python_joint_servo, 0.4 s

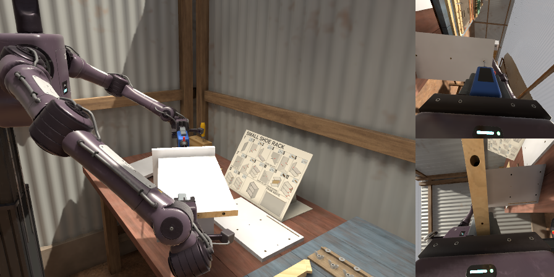R joints 58 61 -102 39 -27 111 113, 453 -431 317, 9 100 2, 0 2 -100, 16. L joints 57 39 -85 69 -16 64 -44, 536 28 326, -10 -100 -1, 0 -1 100, 42. Torso joints 870. Base. Camera 346 -1115 711, 23 92 -31, 97 -24 1
right.servo_j([1.021, 1.072, -1.772, 0.683, -0.479, 1.946, 1.964])
right.gripper.move(0.016)
left.servo_j([0.995, 0.677, -1.485, 1.196, -0.273, 1.120, -0.766])
left.gripper.move(0.042)
torso.move(0.870)
base.move(0.000, 0.000, 0.000)

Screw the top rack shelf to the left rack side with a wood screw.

right.servo_j([1.036, 1.077, -1.792, 0.696, -0.462, 1.936, 1.964])
right.gripper.move(0.000)
left.servo_j([0.992, 0.674, -1.481, 1.202, -0.271, 1.113, -0.764])
left.gripper.move(0.032)
